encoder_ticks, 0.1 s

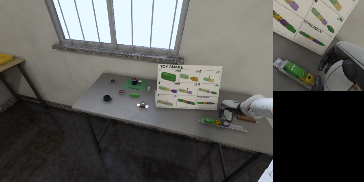R joints 17 22 104 31 25 -60, 694 -118 28, 1 0 -100, 100 10 1, 5, tips 25 48 153, 25 87 157, 9 61 106, -14 57 94, -30 55 85. Torso joints 360. Base. Camera 21 187 678, 73 28 -63, 36 -93 0
2239,2302,3237,2400,2337,1367,5,25,48,153,25,87,157,9,61,106,-14,57,94,-30,55,85,360,0,0,2048

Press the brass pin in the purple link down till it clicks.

2238,2311,3243,2428,2323,1345,6,25,47,155,25,86,157,9,61,106,-14,57,93,-30,55,85,360,0,0,2048
